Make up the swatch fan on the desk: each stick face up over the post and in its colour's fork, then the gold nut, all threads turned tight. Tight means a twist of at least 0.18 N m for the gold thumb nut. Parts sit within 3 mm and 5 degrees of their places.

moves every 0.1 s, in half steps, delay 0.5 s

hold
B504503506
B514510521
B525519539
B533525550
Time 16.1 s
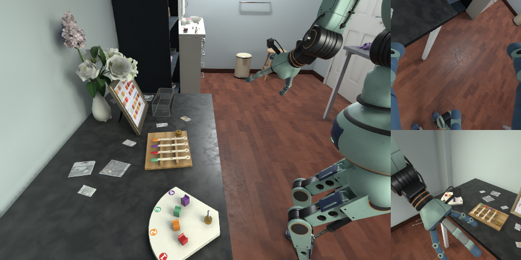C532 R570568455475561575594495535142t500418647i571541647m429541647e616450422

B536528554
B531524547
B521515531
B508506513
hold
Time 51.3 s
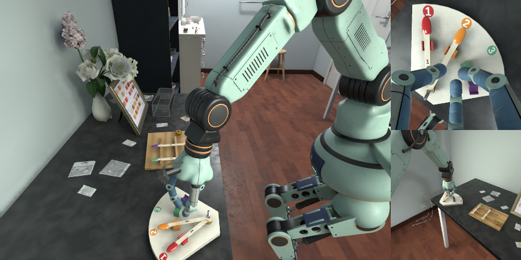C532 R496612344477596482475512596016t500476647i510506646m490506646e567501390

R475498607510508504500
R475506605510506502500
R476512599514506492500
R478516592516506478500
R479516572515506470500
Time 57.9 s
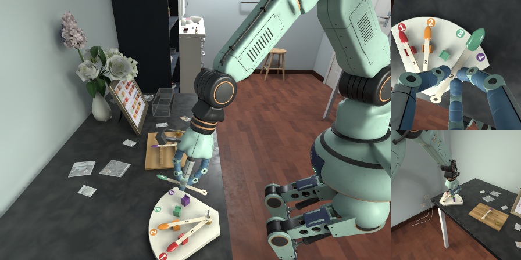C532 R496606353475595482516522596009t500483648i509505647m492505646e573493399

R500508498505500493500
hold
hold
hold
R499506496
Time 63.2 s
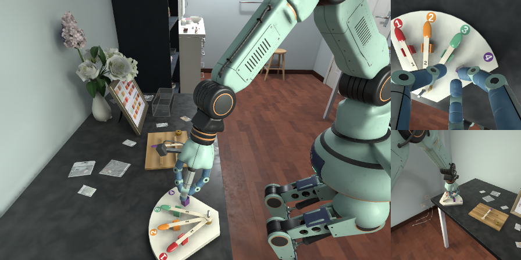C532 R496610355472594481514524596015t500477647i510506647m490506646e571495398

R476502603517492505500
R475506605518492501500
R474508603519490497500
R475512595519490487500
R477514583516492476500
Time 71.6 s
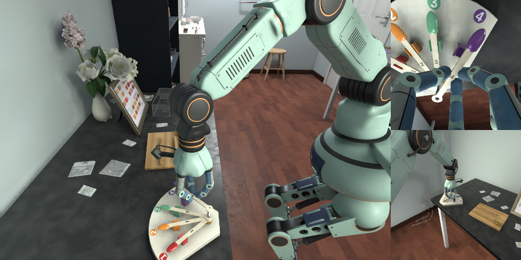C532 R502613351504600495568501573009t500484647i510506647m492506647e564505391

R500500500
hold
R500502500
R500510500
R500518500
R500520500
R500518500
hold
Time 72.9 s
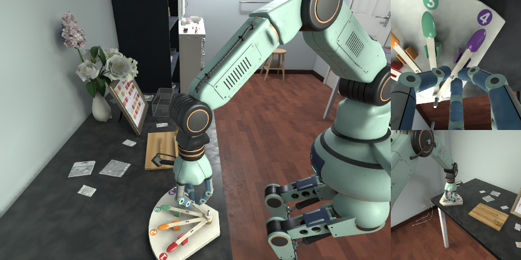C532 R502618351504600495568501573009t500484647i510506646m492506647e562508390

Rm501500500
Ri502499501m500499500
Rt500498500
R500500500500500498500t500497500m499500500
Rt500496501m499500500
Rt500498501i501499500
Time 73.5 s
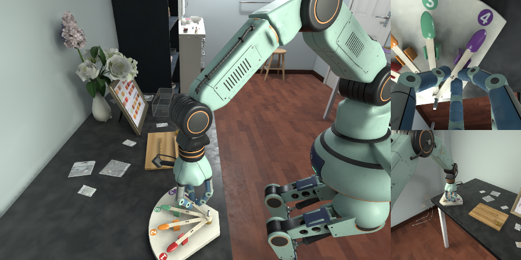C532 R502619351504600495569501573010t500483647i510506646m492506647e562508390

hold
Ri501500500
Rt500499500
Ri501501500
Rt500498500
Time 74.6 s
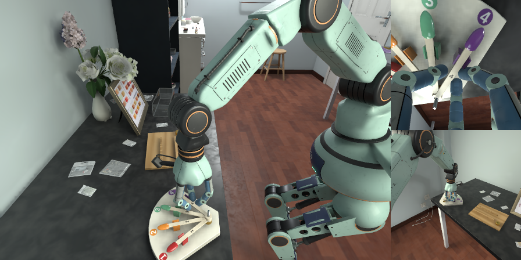C532 R502619351505600496569500573014t500479646i511506647m491506647e561509389

Rt500496501i512507501m487507500
R502500500t500495501
hold
R502496500t500495500
R500490500t500495501
R500482498t500495501
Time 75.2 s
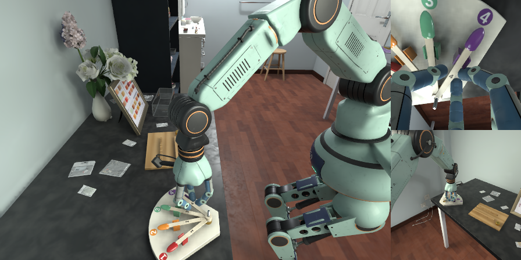C532 R502619351505600496569500573013t500478646i510506646m491506647e561509389

R500480500497496506500t500499500
R501480506491490515500t500502500
R501480516487480526500
R499480528485470538500
R496478544488460543500
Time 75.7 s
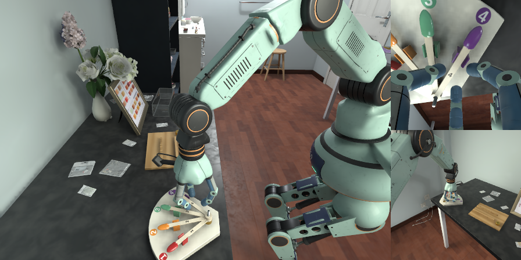C532 R502618351505600496569500573035t500474646i522513647m479513647e562508390

R496478560497454542500
R491482574507452540500
R487486583516450533500
R486490591523448528500
R483492595529448521500
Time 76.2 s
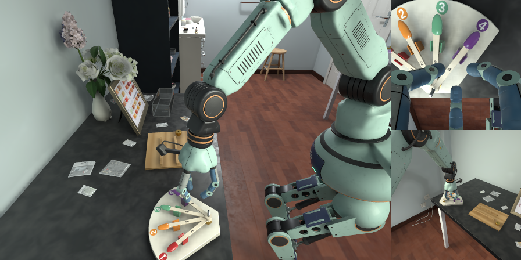C532 R501612354487598486556518581035t500474647i522513647m478513647e569497396

R483494597532448514500
R482496600534448512500
R482498602537448511500
R482500602537448509500
R482502604537448507500
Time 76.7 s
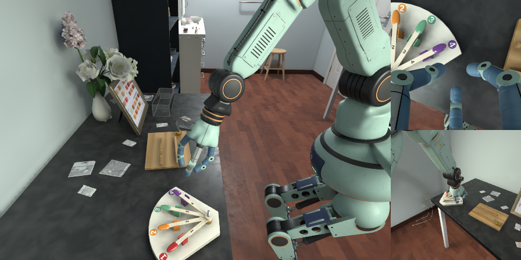C532 R498608375462591481505522597035t500475647i522513647m478513647e576488407

R482504602538450505500
R483508598538448501500
R483512597536448494500
R481514594531448485500
R483514586527450474500
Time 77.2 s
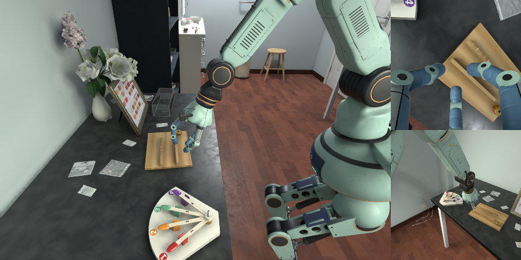C532 R492607402459590490457490590035t500475647i522513647m478513647e577487416

R485518575520452465500
R486522558511456459500
R488522543503466460500
R492522525500480467500
R496516510498490477500
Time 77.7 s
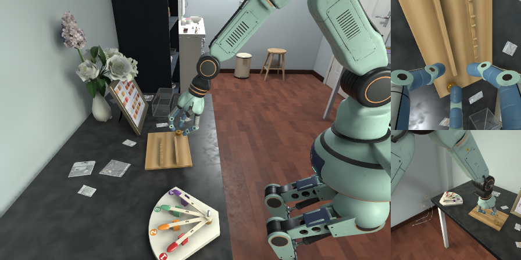C532 R487609429463593500420468552035t500475647i522513647m478513647e572491424

R500508502
hold
R500500500500500500500
hold
hold
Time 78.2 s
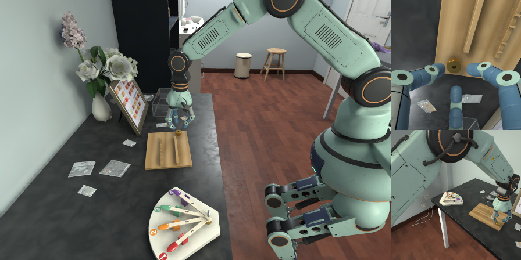C532 R485615443496600500402496517035t500475647i522513647m478513647e560506430

R498512500
R498524500
R498526500
R500524500502500500500
R500520500
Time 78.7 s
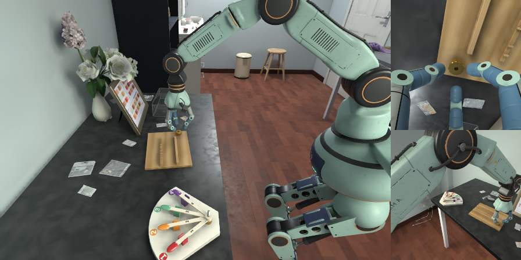C532 R485616443500600500401501515035t500475647i522513647m478513647e558509431

R500516500
R500510500
hold
hold
hold
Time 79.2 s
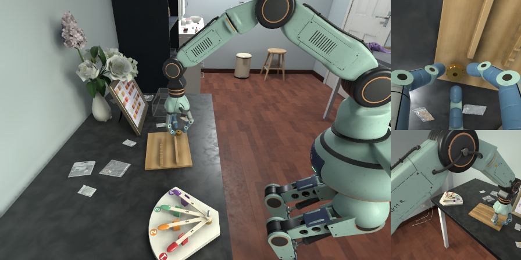C532 R484621443500600500401500515035t500475647i522513647m478513647e556512431

Rt500506500i495497500m505497500
hold
Rt500506500i495497500m505496500
Rt500506499i495497499m505496499
Rt500501499i495497499m505497499
Rt500504498i496497498m504498498
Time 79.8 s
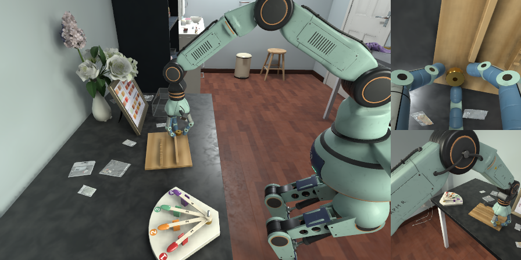C532 R484623443500600501401500515035t500475647i522513647m478513647e555513431

Rt500508497i492495496m508495496
Rt500512495i487493493m513493493
Ri487492493
Rm513493493
hold
hold
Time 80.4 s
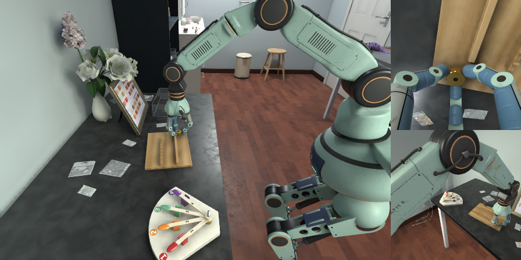C532 R484623443500600501401500515023t500480647i517510647m484510647e555513431

R500490500
R500478500
R500466500
R500462500
R500474500
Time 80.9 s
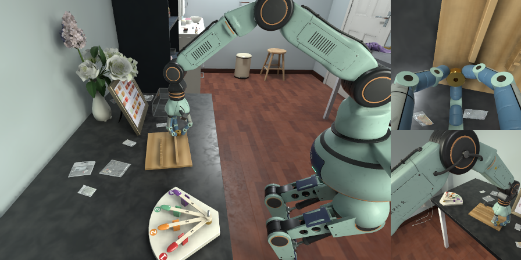C532 R484623443500600501401500515021t500481647i516509647m485509646e555513431

hold
hold
Ri487493493m512492493
R500498500500498502500
R503488496502488513500
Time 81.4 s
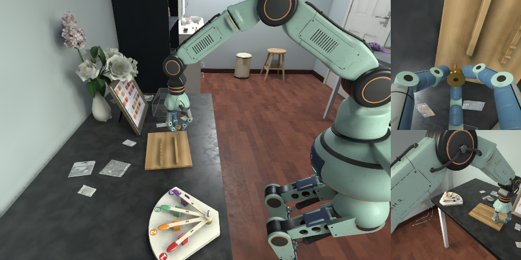C532 R484617443500600501401500515021t500481647i516509647m485509646e557509431

R506476489506476525500
R511468470510458536500
R517464450513444541500
R522466431516436535500
R525470417519430528500
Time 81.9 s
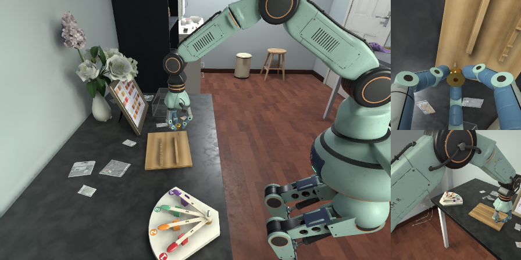C532 R484615443498600501401498514021t500481647i516510646m484509646e558509431

R524476407519428520500
R526480401518428513500
R526484399517430507500
R526486399518430501500i489492494m512493494
R524488399518432501500
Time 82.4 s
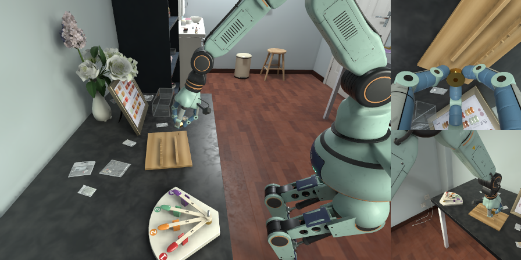C532 R488607431465594502412468465021t500481647i516510646m484509646e572491425

R524492397516432501500
R526494397516432503500
R526496397515432505500
R526498397515432507500
R524498397515432507500
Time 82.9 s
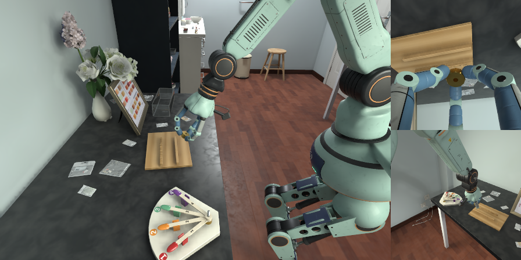C532 R495602404458591492457473414021t500481647i516509646m484509646e581484417

R524500397518432503500
R524504399520430501500
R522508400523428494500
R521510404527430486500
R517514416532434479500
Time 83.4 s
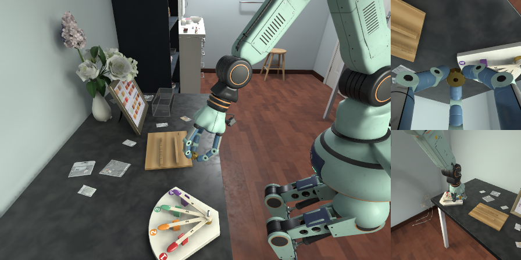C532 R502601375463591481520488403021t500481647i516509646m484509646e583483410

R511516435535442474500
R507516459529458475500
R504514478520476479500
R501508492510490488500
hold
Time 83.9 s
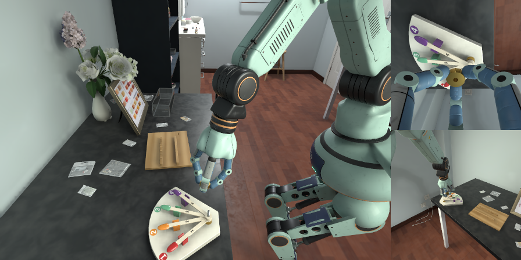C532 R509602349481597483576504435021t500481647i516509646m484509646e579487398

hold
hold
hold
R498516498
R496530497
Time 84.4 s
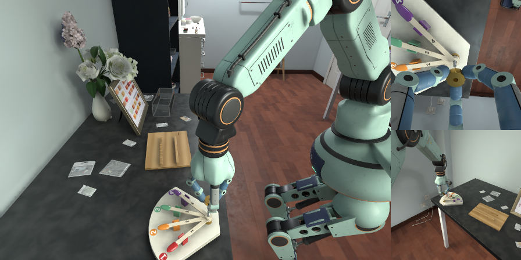C532 R511606341501600500591499459021t500481647i516509646m484509646e571499386

R496530497
R500520500
R502514500
R500510500
hold
hold
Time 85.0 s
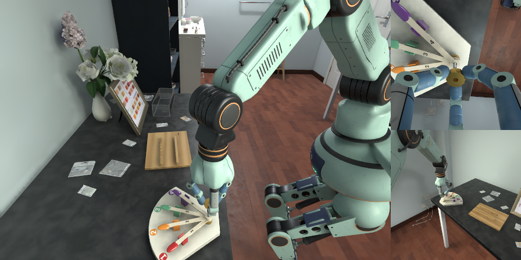C532 R511609341501600500591499459021t500481647i516509646m484509646e569501385

hold
R500506500
R500514500
R500516500
R500512500
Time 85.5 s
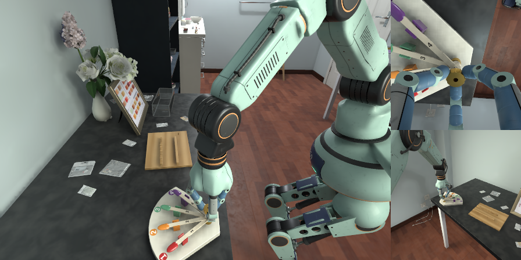C532 R511613341501600500591499459021t500481647i516509646m484509646e568503384

hold
R500504498500506500500
R500504498502542500500
R500502498502580500500
R500504498500600500500
R500504498500604500500
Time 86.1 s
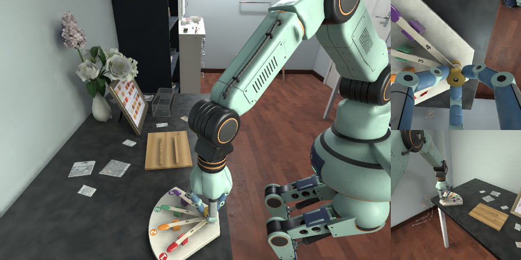C532 R511615341501600500591499459021t500481647i516509646m485509646e567504384

R500504498500604500500
R502504498500602500500
R502502498500604500500i487494494m510492495
R500504498500604500500
R500504498500602500500
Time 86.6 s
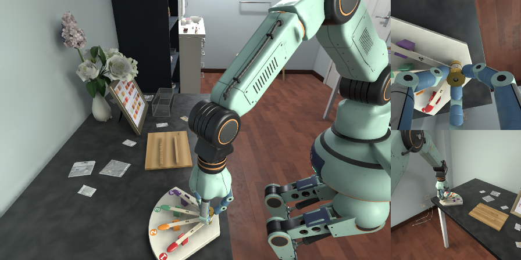C532 R511615340500600500561500420021t500481647i517509646m485509646e567504384

R502504498500604500500
R500504498500606500500
R500504498500604500500
R500504498500604500500
R502504498500602500500
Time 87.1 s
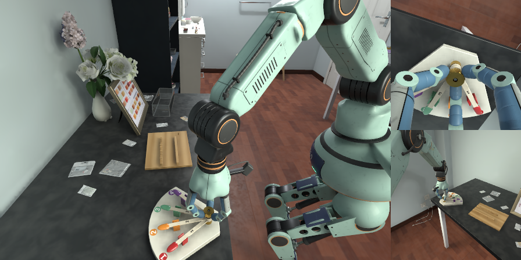C532 R511616341500600500469501405021t500481647i516509646m484509646e567504384

R502504498500604500500
R500504498500604500500
R500504498500602500500
R500504498500602500500
R500504498500604500500
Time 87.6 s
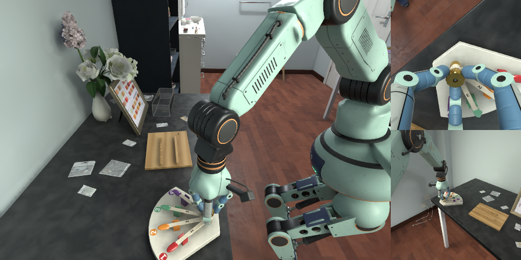C532 R511616341501600500404501471021t500481647i515509646m484508647e567504384

R500504498500604500500
R500504498500602500500i490492494m513492493
R500504498500602500500
R500504498500604500500
R500504498500604502500
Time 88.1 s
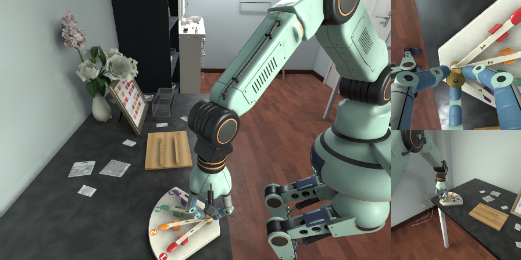C532 R511616341501600500421501561021t500482646i515510646m483509647e567504384

R500504498502604500500
R500504498502596500500
R500504498500560500500
hold
R500504498500504500500i487493494m510491494
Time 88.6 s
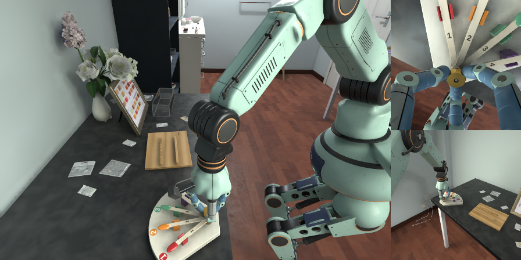C532 R511616341501600499505501600021t500482646i516510646m485510646e567504384

hold
hold
R500502500t500508497i490495496m508493496
R500500500500492500500t500503499i497498499m503498499
R500500500500456500500t500499500i501500500m499501500
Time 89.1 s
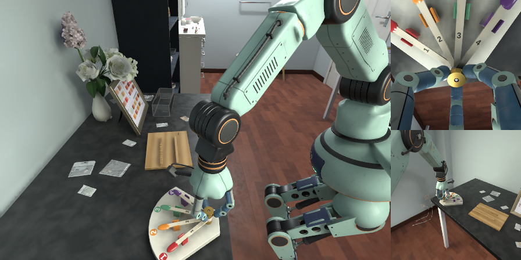C532 R511616340500600499565500576021t500482646i517509646m485510646e567504384

R500500500500418500500t500497500i503501500m497502500
R500500500500400500500t500495500i505502500m496502500
R500500500500396500500t500494500i505502500m495503500
R500500500500396500500t500496500i503502500m496502500
R500500500500396500500i501501500
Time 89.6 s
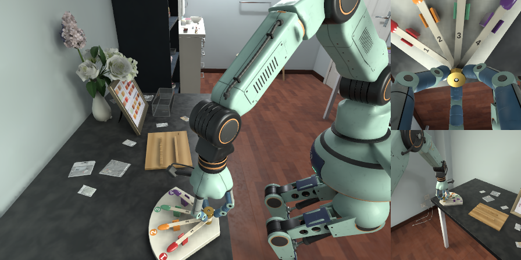C532 R511616341500600500563500577022t500482647i517510647m485510646e567504384

R500500500500396500500m499500500
R500500500500394500500
R500500500500394500500
R500500500500396500500
R500500500500396500500
